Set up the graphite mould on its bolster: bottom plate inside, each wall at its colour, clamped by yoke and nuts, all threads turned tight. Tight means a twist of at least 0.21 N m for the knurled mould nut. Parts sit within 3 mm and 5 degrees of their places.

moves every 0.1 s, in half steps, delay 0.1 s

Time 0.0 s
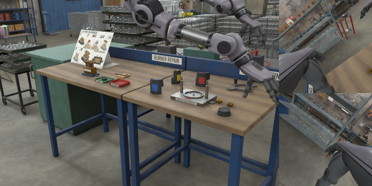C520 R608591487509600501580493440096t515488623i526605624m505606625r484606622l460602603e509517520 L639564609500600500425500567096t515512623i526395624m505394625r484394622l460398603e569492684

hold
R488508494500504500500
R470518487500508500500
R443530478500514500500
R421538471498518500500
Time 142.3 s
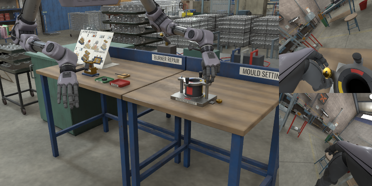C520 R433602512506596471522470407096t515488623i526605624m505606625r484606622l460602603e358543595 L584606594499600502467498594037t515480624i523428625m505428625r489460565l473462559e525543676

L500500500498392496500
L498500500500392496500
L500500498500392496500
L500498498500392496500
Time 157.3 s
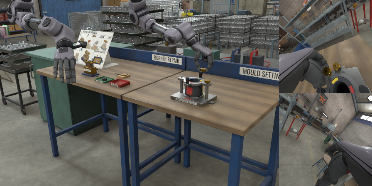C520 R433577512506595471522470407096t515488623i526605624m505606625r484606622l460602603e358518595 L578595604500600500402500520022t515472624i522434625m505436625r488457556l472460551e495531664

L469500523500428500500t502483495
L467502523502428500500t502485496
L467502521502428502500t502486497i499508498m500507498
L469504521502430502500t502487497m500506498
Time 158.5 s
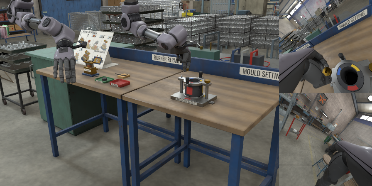C520 R433577512506595471522470407096t515488623i526605624m505606625r484606622l460602603e358518595 L558598617501600500473500404023t515472624i522434625m505436626r488457557l472460552e490536645

L484514511500466502500t501489497i500506498m500505498r500500499l500500499
L490512506500478502500t501491498
L496508504500488502500t500492498i500505498m500504498
L498504502500494502500t501491498
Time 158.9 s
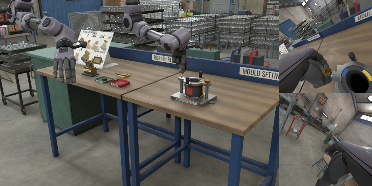C520 R433577512506595471522470407096t515488623i526605624m505606625r484606622l460602603e358518595 L555600619500600500495500400022t515472624i522434625m505436626r488457556l472460551e492536644

L498502500t501488497i500506499m500505498
L500502500500498500500t501485496i499508499m500507498
L500500500t502483495i499509498m500507497
Lt502485496i499508498m500507498
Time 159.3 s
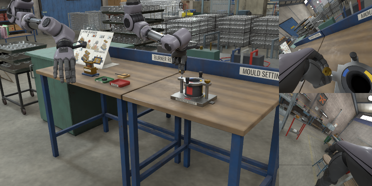C520 R433577512506595471522470407096t515488623i526605624m505606625r484606622l460602603e358518595 L555601620500600500498500400022t515472624i522434625m505436626r488457556l472460551e492536644

Lt502489497i500506498m500505498
L500504500t501491498m500504499
L500508500500502500500t501492498i500505499
L498512500t501491498
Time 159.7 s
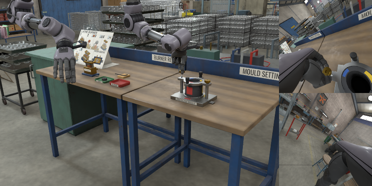C520 R433577512506595471522470407096t515488623i526605624m505606625r484606622l460602603e358518595 L555601620500600500497500400022t515472624i522434625m505436626r488457556l472460551e492536644

L498514500
L500514500t501492498
L502512500t501493499i500504499m500503499
L500508500t501494499r500500501
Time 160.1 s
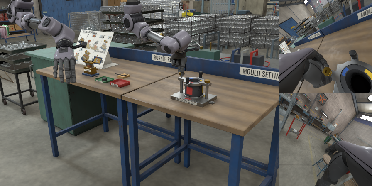C520 R433577512506595471522470407096t515488623i526605624m505606625r484606622l460602603e358518595 L555604620500600500497500400022t515472624i522434626m505436626r488457556l472460551e492536643

Ll500500501
Lt501495499i500503499m500502499r500501502l500501502
Lr500501502
Lr500501503l500501502
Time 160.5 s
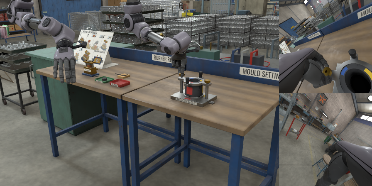C520 R433577512506596471522470407096t515488623i526605624m505606625r484606622l460602603e358518595 L555605620500600500497500400023t515472625i522434625m505435626r488458557l472460552e492536643

L500502500t501488497i500506498m500505498
L498506500t502479493i499511497m500509496r500500501
L498508498t503471489i499515495m500513494r500499499l500500499
L498508498t503471488i499515495m500514494r500499498l500499498
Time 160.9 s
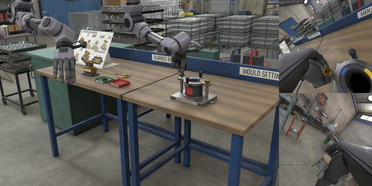C520 R433577512506595471522470407096t515488623i526605624m505606625r484606622l460602603e358518595 L555606620500600500497500400021t515471624i522434625m505436625r488458560l473461554e492536643

L500506500500530500500t504471489i499517495r500499497
L500502500500572500500
L498502500500600500500l500500499
L500502500500610500500t504473490i499515495m500513495r500500499
